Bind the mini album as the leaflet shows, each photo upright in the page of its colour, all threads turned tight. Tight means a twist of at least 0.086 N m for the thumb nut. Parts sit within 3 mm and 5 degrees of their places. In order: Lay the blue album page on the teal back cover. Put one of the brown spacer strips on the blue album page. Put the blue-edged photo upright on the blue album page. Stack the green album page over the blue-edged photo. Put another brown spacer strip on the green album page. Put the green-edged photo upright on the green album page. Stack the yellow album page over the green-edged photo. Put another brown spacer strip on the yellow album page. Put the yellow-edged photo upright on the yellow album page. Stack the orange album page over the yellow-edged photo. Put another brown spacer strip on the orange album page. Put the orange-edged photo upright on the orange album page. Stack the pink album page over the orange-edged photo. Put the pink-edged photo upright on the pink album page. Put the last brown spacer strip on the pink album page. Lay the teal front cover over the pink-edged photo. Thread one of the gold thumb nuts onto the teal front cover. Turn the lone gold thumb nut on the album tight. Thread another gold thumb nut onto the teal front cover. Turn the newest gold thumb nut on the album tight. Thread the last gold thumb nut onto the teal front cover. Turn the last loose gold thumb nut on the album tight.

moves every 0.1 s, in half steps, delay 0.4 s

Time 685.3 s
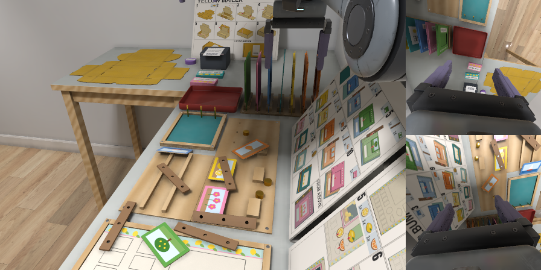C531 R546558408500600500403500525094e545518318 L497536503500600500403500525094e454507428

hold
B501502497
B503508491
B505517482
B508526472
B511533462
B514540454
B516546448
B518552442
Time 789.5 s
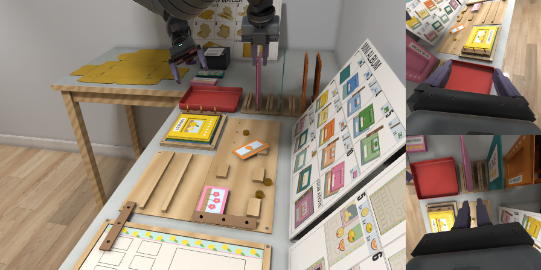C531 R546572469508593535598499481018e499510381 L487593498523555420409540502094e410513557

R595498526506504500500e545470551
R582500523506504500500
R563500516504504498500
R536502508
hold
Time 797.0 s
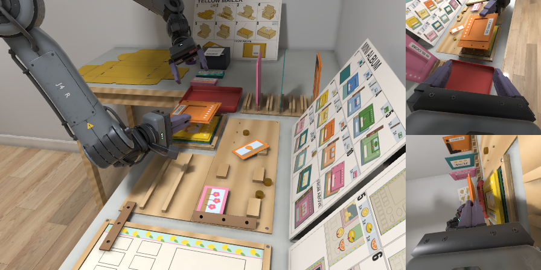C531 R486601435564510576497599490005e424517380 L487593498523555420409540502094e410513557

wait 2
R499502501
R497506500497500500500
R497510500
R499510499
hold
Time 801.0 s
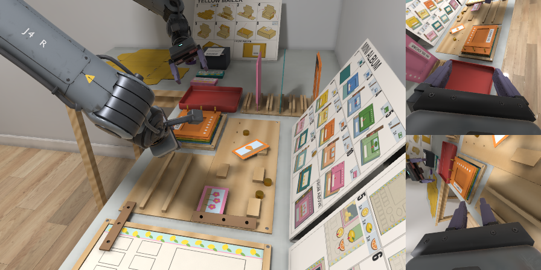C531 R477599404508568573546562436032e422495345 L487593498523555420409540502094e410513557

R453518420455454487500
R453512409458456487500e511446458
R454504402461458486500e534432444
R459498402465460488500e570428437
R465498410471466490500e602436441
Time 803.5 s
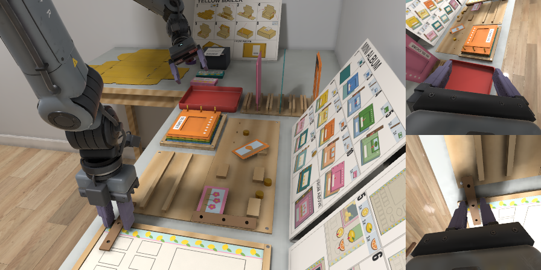C531 R454617358500600500597500478032e451477325 L488593498523555420409540502094e411513557

hold
R500500500500500500495
hold
R500500500500500500495
hold
R500500500500500500495
hold
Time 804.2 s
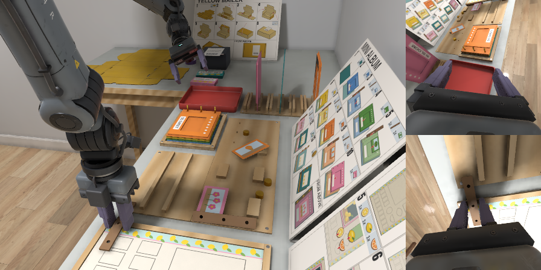C531 R454617358500600500598500478027e452477325 L487593498523555420409540502094e410513557

R500500500500500500495
hold
R500500500500500500495
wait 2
R500500500500500500495
hold
R500500500500500500495
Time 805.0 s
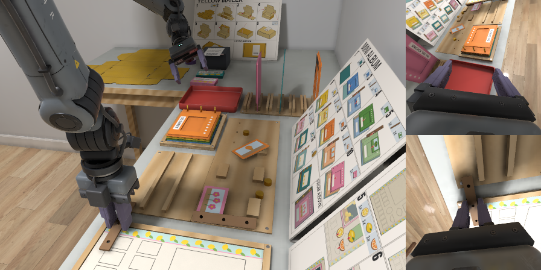C531 R454617358500600500598500478020e452477325 L487593498523555420409540502094e410513557

R500500500500500500504
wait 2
R500486500e517488493
R500470503e535476488
R508460515501506499500e549472487
R513460533501514499500e552480493
R521472557500524500500e536500502
R528486579500532500500
R532494590500536500500
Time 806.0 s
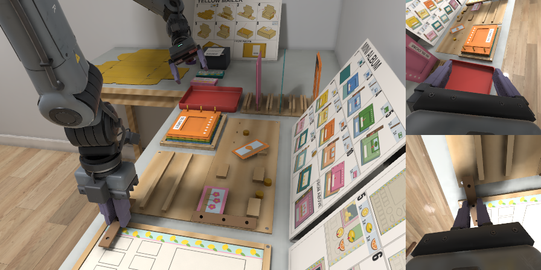C531 R454613358500600500597500477019e458473323 L488593498523555420409540502094e410513557

R533494589501538501500
R534492587501538501500
R534492587500536500500
R533492589500536500500
R533494586500536500500
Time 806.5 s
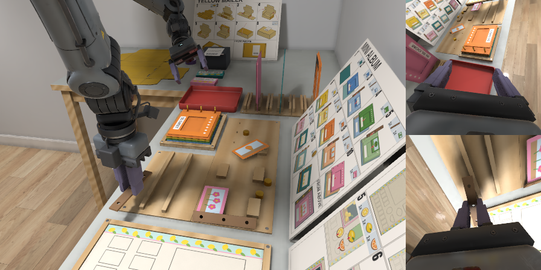C531 R462607380501600500586500448019e460479326 L487593498523555420409540502094e410513557

R534494587500536500500e462564549
R533492589500536500500e456566558
R532492588500536500500
R534494587500536500500
R534494587500538500500
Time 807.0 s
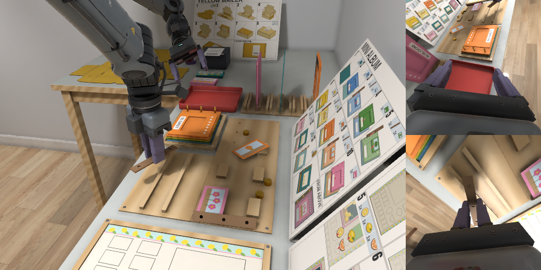C531 R470605401501600500565500424019e452494336 L488593498523555420409540502094e410513557

R533492589500538500500
R532492588500536500500
R533492586500536500500
R534492587500536500500
R533494589500536500500
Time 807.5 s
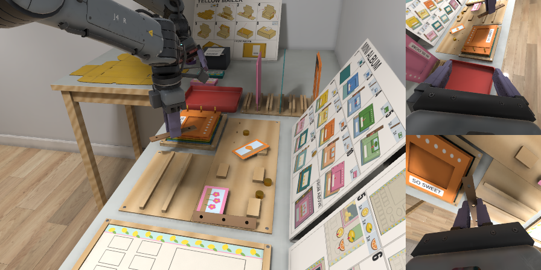C531 R479603426500600500535500406019e443511356 L488593498523555420409540502094e410513557

R533494586501536499500
R533492586501536499500
R531496582500536500500
R528500574500532500500
R517510544500518500500
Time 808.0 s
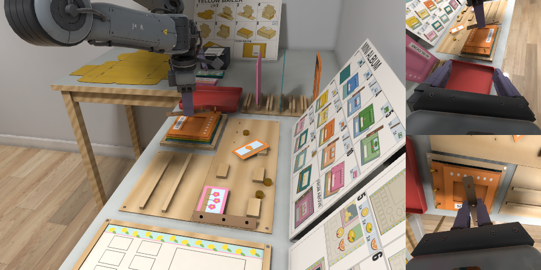C531 R488601450500600500501500400019e446521378 L487593498523555420409540502094e410513557

R508520515500506500500
R501520501
R500514500
R500508500
R500506500
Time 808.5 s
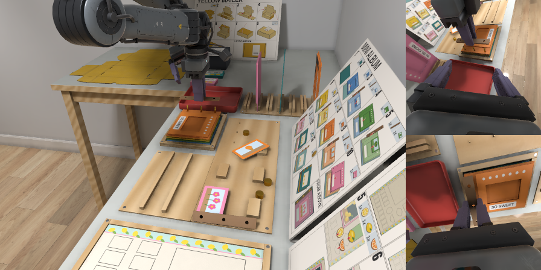C531 R494602468500600500475500403019e453525392 L488593498523555420409540502094e410513557

hold
hold
hold
hold
hold
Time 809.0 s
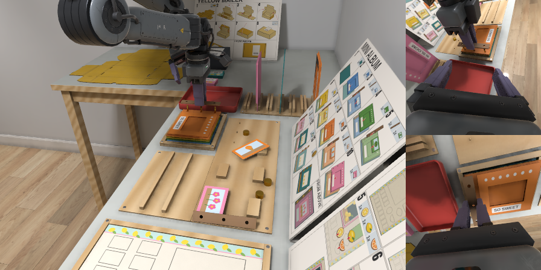C531 R494605468500600500475500403019e453525392 L487593498523555420409540502094e410513557

R500502500500500500490
hold
R501504499
R501508499499500501500
R501510499
R501508501
R500510500
R500510500e497500506
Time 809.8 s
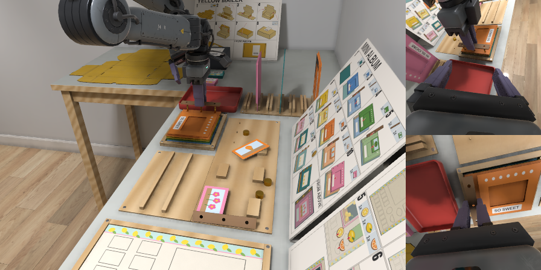C531 R495606468500600500475500403019e454525392 L487593498523555420409540502094e410513557

R500510500
R499510501
R500510500
R500508500
R500506500500502500510
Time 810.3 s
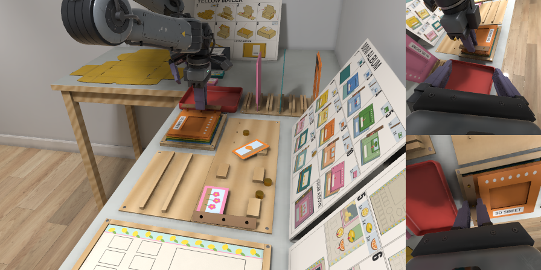C531 R495609468499600499475499403019e454525393 L487593498523555420409540502094e410513557

R500502500
hold
hold
hold
hold
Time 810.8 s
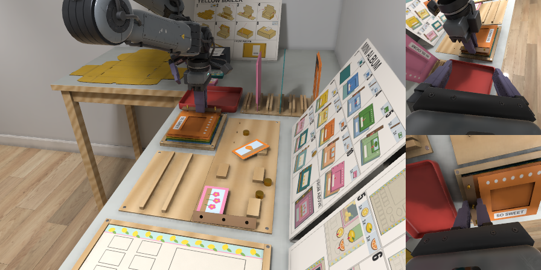C531 R495611468500600499474499403019e454525394 L488593498523555420409540502094e410513557

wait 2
R500482500500498500500
R500462497499498499537
R503448481500494497500
R508444461501488496500
R514458434502480491500
R520478415505472488500
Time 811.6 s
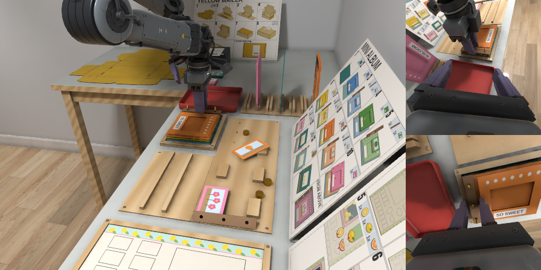C531 R495608468500600499475499403029e453525393 L487593498523555420409540502094e410513557

R529494408502468486500
R539504414496468486500e513476426
R548516425492468488500
R553526435490470491500
R559528437487470494500
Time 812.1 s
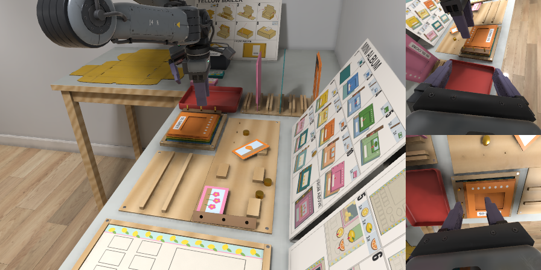C531 R498597452507600502493503400065e450520374 L487593498523555420409540502094e410513557

R556526440489468498500
R551518438490466502500
R546508434492466506500e514494488
R539506441496470507500e510494492
R527508452497478506500e514492491
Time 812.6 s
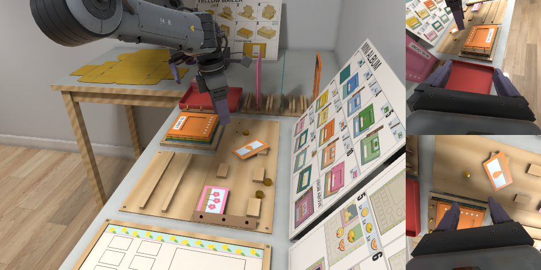C531 R513603433516599498523494403066e461516363 L488593498523555420409540502094e410513557

R518512471499488504500
R508516488
R500512500500500500500
hold
hold
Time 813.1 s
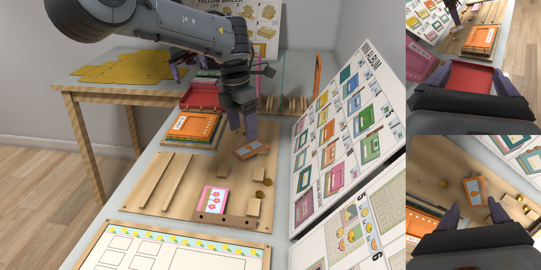C531 R523606418513599497548491413066e465514361 L487593498523555420409540502094e410513557

hold
hold
R501510501
R503522500500500497500
R503528500
R503528500
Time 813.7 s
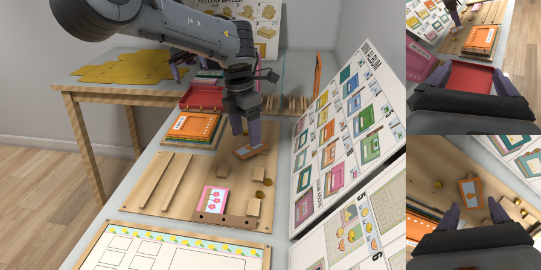C531 R524608417512599497549491413066e465514361 L487593498523555420409540502094e410513557

R503524500
R503518500
R501514499
R503510500
hold
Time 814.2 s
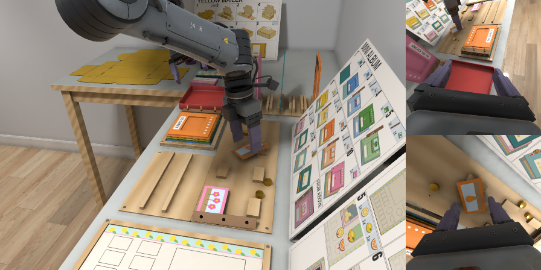C531 R524614417513599497548490413066e468514362 L487593498523555420409540502094e410513557

hold
hold
R499500499500500500497
hold
R500500500
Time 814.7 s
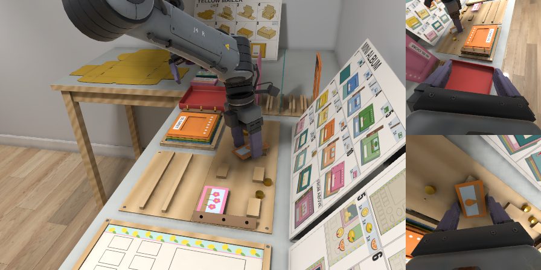C531 R525617417514599497548490413066e469514363 L487593498523555420409540502094e410513557

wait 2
R500500500500500500497
hold
R500500500500500500497
hold
R500500500500500500497
